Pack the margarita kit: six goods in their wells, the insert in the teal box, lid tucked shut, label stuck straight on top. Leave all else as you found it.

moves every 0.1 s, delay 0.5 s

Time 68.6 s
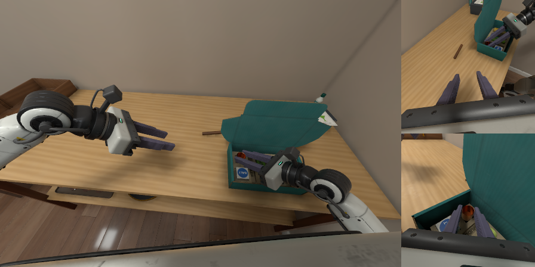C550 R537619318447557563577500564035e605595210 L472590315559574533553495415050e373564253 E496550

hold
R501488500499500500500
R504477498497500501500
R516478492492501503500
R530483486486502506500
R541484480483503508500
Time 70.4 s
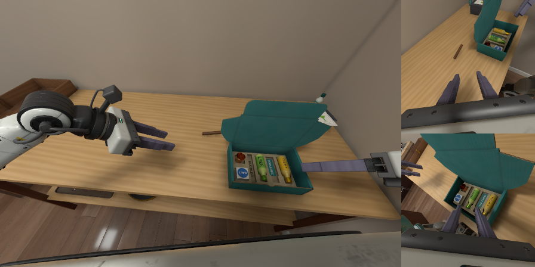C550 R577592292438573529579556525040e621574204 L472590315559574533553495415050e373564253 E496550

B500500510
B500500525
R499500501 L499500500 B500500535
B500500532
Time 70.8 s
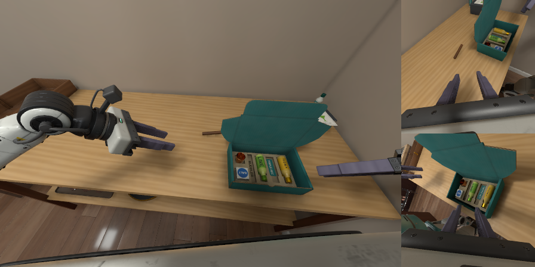C550 R581589288437574523578560517040e623572204 L472590315559574533553495415050e373564253 E496550

B500500517
R501500499 L501500500
hold
hold
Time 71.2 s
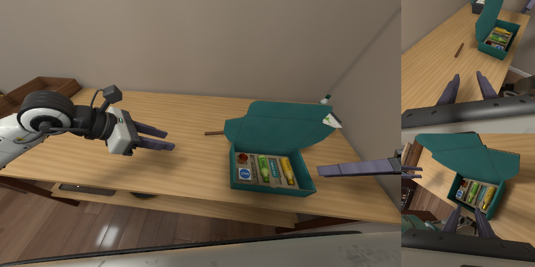C550 R581590288437574523578560516040e623572204 L472590315559574533553495415050e373564253 E496550

hold
R524504507503504495500
R549507515506509490500
R559507519507511489500
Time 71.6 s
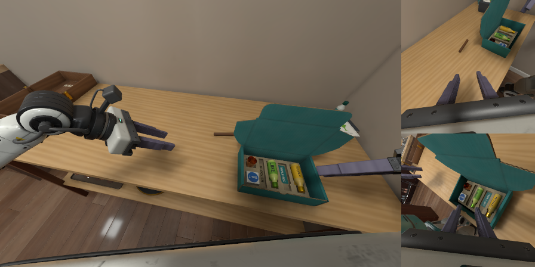C550 R581590288438575523578560516040e623572205 L472590315559574533553495415050e373564252 E496550

R560506522508512488503
R559505525509513487500
R559503529510513487506e500500500
R557502535513515487500e499502501
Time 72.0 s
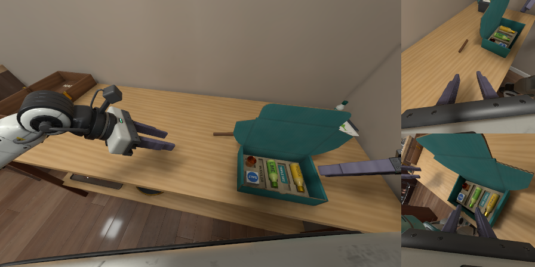C550 R586590289441576526580557516040e623572204 L472590315559574533553495415050e373564253 E496550

R554502540515516486504
R549504546518517484500
R544506551519518483504
R538505554518519484500
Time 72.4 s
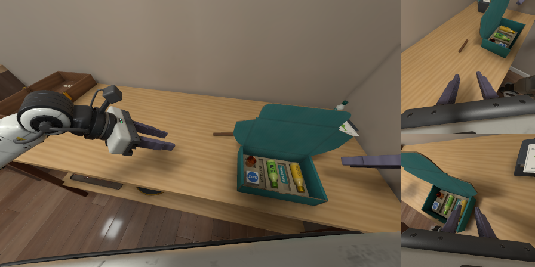C550 R611593299461580544591541506040e622573204 L472590315559574533553495415050e373564253 E496550

R533502555515518485500
R529498555509516488500
R527495555503514492500
R527497551500512496500
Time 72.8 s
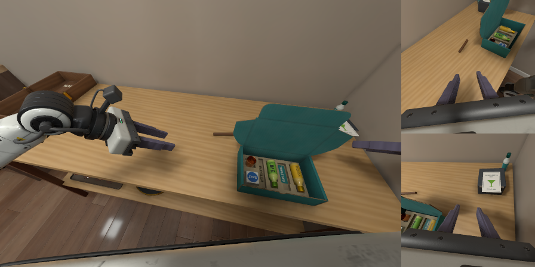C550 R635595316490573567597522491049e621576205 L472590315559574533553495415050e373564253 E496550

R527503547498510498500
R528511545498508499500e503488551
R529517544499506499500e493498551
R525521540501505499500
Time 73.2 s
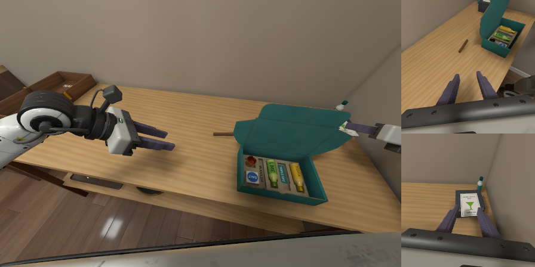C550 R650596339523557579595505468053e621580216 L472590315559574533553495415050e373564253 E496550

R520521535502504499500
R512514523
hold
R500500501
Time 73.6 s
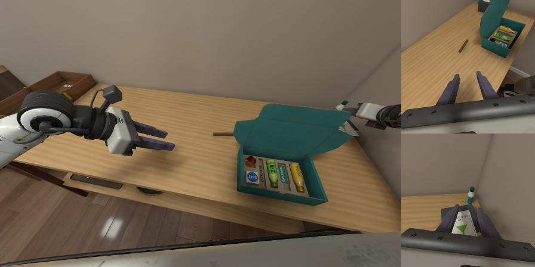C550 R663598361537558572589500454053e626573239 L472590315559574533553495415050e373564253 E496550

hold
R500501501
R503506506
R507512512
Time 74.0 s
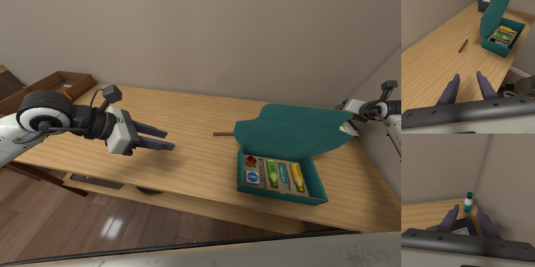C550 R672607375542558570586500449053e620574257 L472590315559574533553495415050e373564252 E496550

R508514516
R508513515
R508511514
R508510513
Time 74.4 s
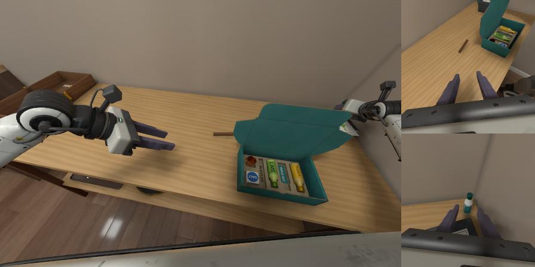C550 R672607376542557571586500449053e619575257 L472590315559574533553495415050e373564253 E496550

R505507508
hold
hold
R500500500500500500471
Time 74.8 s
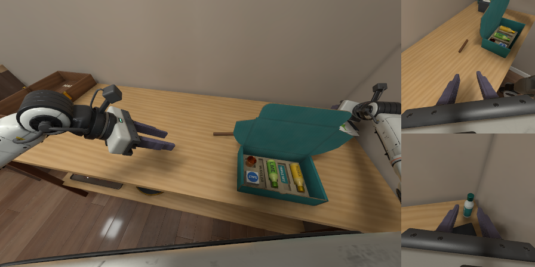C550 R675613382541557571586500449053e615574266 L472590315559574533553495415050e373564253 E496550

hold
hold
hold
hold
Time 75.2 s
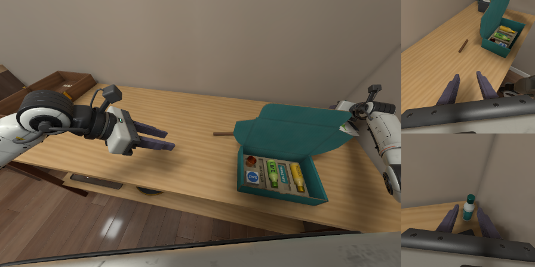C550 R677616385542557571586500449053e612571272 L472590315559574533553495415050e373564253 E496550

hold
R500500500500500500493
R500500500500500500504
hold
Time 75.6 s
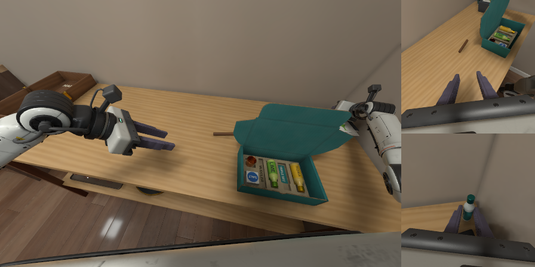C550 R677616385542557571586500449029e612571272 L472590315559574533553495415050e373564253 E496550

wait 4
R499482499499499500500
R496463497498495500500
R488452492498488499500
R478451486499482497500
R469460477499475494500
R462471470500470491500e524495449
R462482467501471489500e517498451
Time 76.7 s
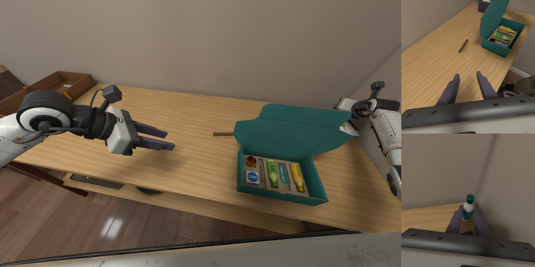C550 R677610385541558571587499451029e613570271 L472590315559574533553495415050e373564252 E496550

R467490466500474488500e512497456
R472495463499476487500e506502460
R475499456497476485500e500510462
R477503449495476483500
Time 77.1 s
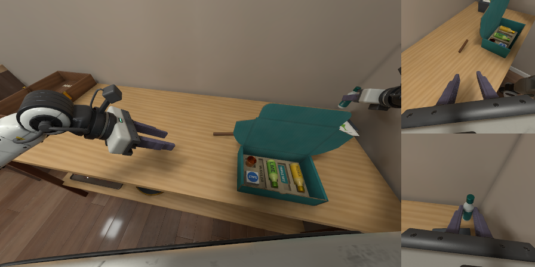C550 R666591377522557579597492479029e624566257 L472590315559574533553495415050e373564253 E496550

R479505443494475481500
R480506439492475480500
R480508437491475480500
R478508438490474481500
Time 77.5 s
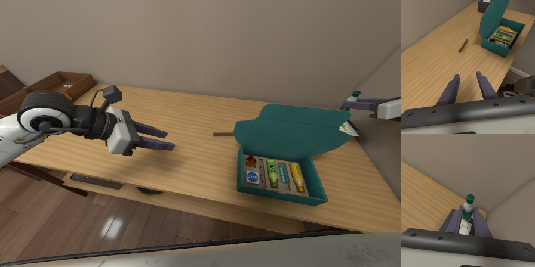C550 R652588361501556583594472518029e629566237 L472590315559574533553495415050e373564252 E496550

R473506440491472483500
R467504443492470484500
R459501448494469486500
R452499455497468490500
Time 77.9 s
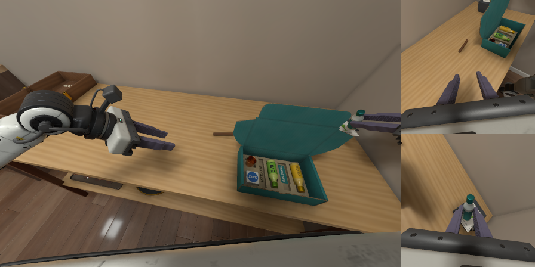C550 R642589335489566575569451553029e627572221 L472590315559574533553495415050e373564253 E496550

R445497463499467493500
R441496469500466497500
R437496474501465501500
R437498480502466505500
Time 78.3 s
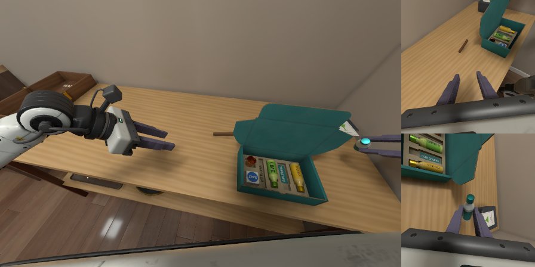C550 R629592310479578559525446580029e623574208 L472590315559574533553495415050e373564253 E496550

R442499485502469509500
R454499489501476510500e504499508
R477499495501488506500
R494500499
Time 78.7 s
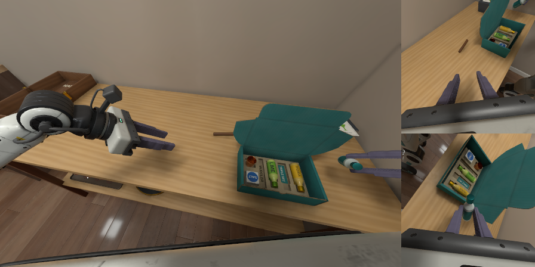C550 R604590294461581543478446581029e620576202 L472590315559574533553495415050e373564253 E496550

hold
hold
hold
hold
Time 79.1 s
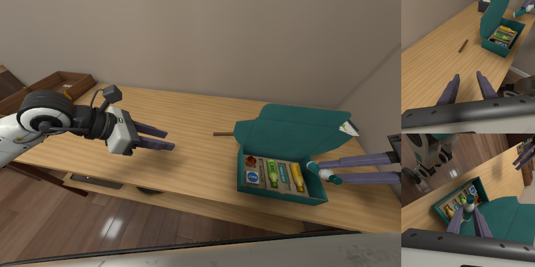C550 R582590288439575525454441566029e621576205 L472590315559574533553495415050e373564253 E496550

B496500493
B489500480
R501499498 B481501464
B474501451
L501499499 B468501441
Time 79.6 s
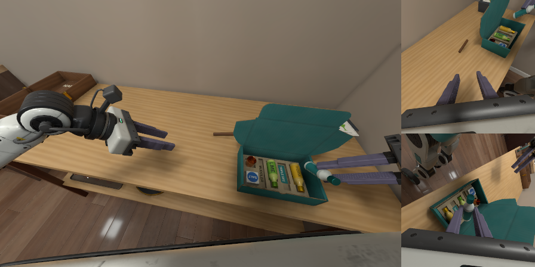C550 R581590288438574525454440565029e621576205 L472590315559574533553495415050e373564253 E496550

B465502435
R501500499 L501500500 B464503433
L500500500 B466502436
B470501444
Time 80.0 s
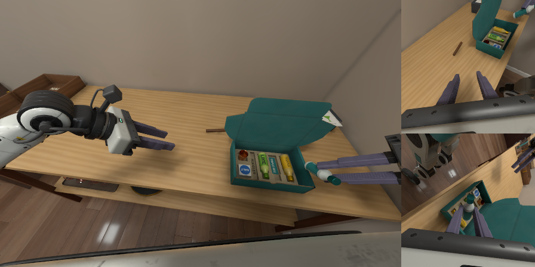C550 R581590288438574525454440565029e621576209 L472590315559574533553495415050e372564251 E496550

B477501455
R499500501 B484501469
L498501501 B493501486
R498500502 L498501501
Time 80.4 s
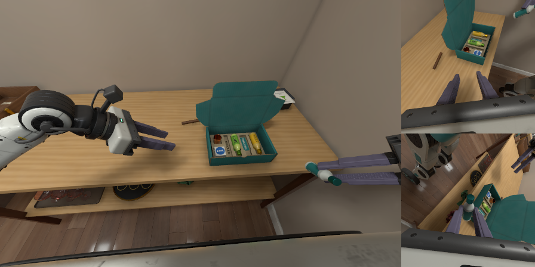C550 R582590288438574525454440565029e620576210 L472590315559574533553495415050e372564252 E496550

hold
hold
hold
hold
